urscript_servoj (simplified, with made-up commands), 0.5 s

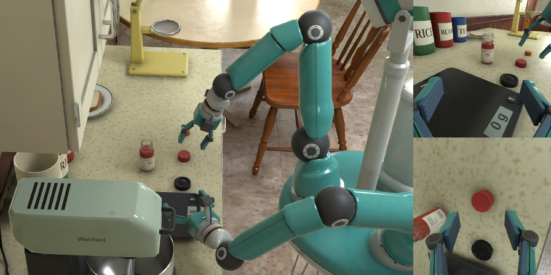R joints 48 -16 138 -38 25 -67, 245 -484 72, 20 -31 -93, -70 62 -36, 60. L joints -30 69 80 91 64 39, 447 -310 88, -22 -97 -4, -97 22 0, 96. Torso joints 532. Camera 1358 641 1362, -56 -54 -63, -72 70 4
right: servoj([0.8321, -0.2762, 2.4021, -0.6571, 0.4424, -1.1779])
right: rq_move(96)
left: servoj([-0.5159, 1.2011, 1.3933, 1.5942, 1.1092, 0.6798])
left: rq_move(0)
set_torso([0.532])

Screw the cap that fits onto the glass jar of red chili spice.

right: servoj([0.8337, -0.2635, 2.4076, -0.6901, 0.4257, -1.2092])
left: servoj([-0.5209, 1.2139, 1.3852, 1.6094, 1.1053, 0.6693])
